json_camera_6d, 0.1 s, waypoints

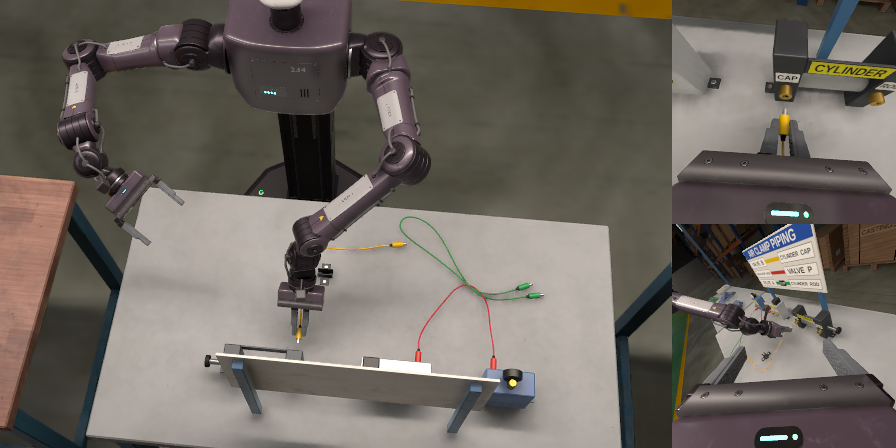R -401 -7 1825, 76 64 11, -65 76 4, 110. L -92 266 1978, -7 92 39, -99 -10 6, 13. Base. Camera 1954, -1 -44 -90
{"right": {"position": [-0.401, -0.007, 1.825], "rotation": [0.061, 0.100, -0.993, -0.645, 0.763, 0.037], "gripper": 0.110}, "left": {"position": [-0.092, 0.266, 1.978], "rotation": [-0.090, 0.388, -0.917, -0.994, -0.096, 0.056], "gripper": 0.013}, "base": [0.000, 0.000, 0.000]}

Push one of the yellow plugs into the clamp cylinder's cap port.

{"right": {"position": [-0.402, -0.007, 1.825], "rotation": [0.061, 0.099, -0.993, -0.645, 0.763, 0.036], "gripper": 0.110}, "left": {"position": [-0.093, 0.283, 1.968], "rotation": [-0.090, 0.388, -0.917, -0.994, -0.098, 0.056], "gripper": 0.000}, "base": [0.000, 0.000, -0.001]}
